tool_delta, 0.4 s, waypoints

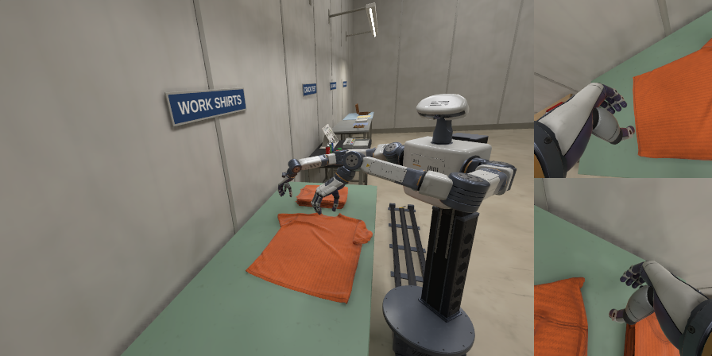R 56 661 1504, 10 99 -8, -76 13 64, 60, tips 15 9 125, 21 84 126, 4 84 125, -12 86 122, -27 83 111. L 189 463 875, 0 100 0, 99 0 -15, 40, tips 15 -19 124, 21 -74 125, 4 -74 125, -13 -75 122, -27 -77 109. Base. Camera 795, -4 33 94, 99 11 0

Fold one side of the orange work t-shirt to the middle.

R583493447493499484501t500500500i500501500m500501500r500500500l499503498 L500500501500500500499t500500500i499499500m500500500l500500500 B500500500
